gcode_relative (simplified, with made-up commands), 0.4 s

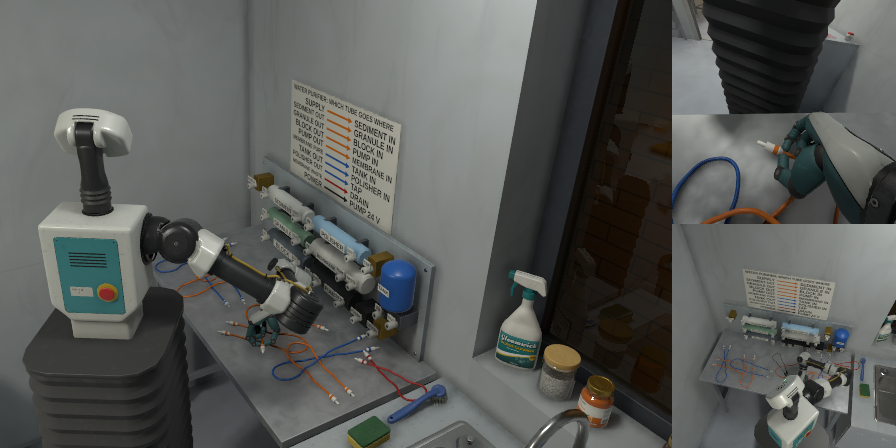R 180 -357 848, -42 -4 -91, -10 99 0, 0, tips 18 36 106, 19 54 107, 6 43 64, -9 41 57, -21 41 52. Base. Camera -1265 -514 1970, 90 -3 -44, -1 -100 5

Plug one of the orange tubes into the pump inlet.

G91 G1 X0.4 Y0.3 Z3.0
M100 (middle) 0.0 1.0 0.0
M100 (ring) -0.5 2.7 -1.6
M100 (little) -0.3 1.1 -1.0
